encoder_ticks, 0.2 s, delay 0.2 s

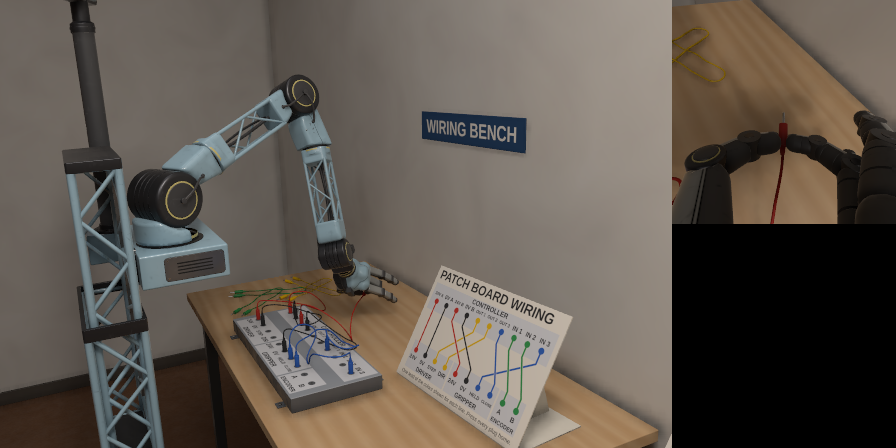R joints -26 61 -21 125 144 61 -85, 675 176 71, 56 48 -68, 74 -66 15, 5, tips 0 -16 158, 30 99 175, 0 12 159, -30 95 176. Torso joints 653. Base. Camera -149 -1488 765, 39 89 -24, 91 -41 -5
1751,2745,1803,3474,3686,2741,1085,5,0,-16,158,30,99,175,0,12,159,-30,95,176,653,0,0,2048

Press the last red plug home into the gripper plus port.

1750,2742,1802,3476,3684,2738,1087,0,0,-10,154,30,95,176,0,4,155,-30,95,176,696,0,0,2048
